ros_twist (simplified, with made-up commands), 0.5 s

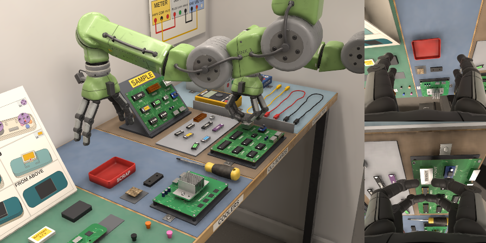R 387 -98 51, -1 14 -99, -99 -12 -1, 20, tips 18 -17 128, 18 18 128, -18 6 131, -18 -7 130. L 533 330 149, 0 0 -100, 0 -100 0, 126, tips 18 74 147, 18 -74 147, -18 -74 147, -18 74 147. Base. Camera -306 954 647, 61 -67 -43, -75 -66 -3

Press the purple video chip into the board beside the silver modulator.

right_twist: {linear: {x: 0.025, y: 0.007, z: 0.023}, angular: {x: 0.00, y: 0.00, z: 0.00}}
right_gripper: {position: 0.051}
right_thumb: {thumb_x: 0.000, thumb_y: -0.025, thumb_z: 0.005}
right_index: {index_x: 0.000, index_y: 0.030, index_z: 0.014}
right_middle: {middle_x: 0.000, middle_y: 0.048, middle_z: 0.000}
right_ring: {ring_x: 0.000, ring_y: -0.046, ring_z: 0.001}
left_twist: {linear: {x: -0.002, y: 0.000, z: 0.001}, angular: {x: 0.00, y: 0.00, z: 0.00}}
left_gripper: {position: 0.126}
left_thumb: {thumb_x: 0.000, thumb_y: 0.000, thumb_z: 0.000}
left_index: {index_x: 0.000, index_y: 0.000, index_z: 0.000}
left_middle: {middle_x: 0.000, middle_y: 0.000, middle_z: 0.000}
left_ring: {ring_x: 0.000, ring_y: 0.000, ring_z: 0.000}
cmd_vel: {linear: {x: -0.001, y: 0.000}, angular: {z: 0.000}}
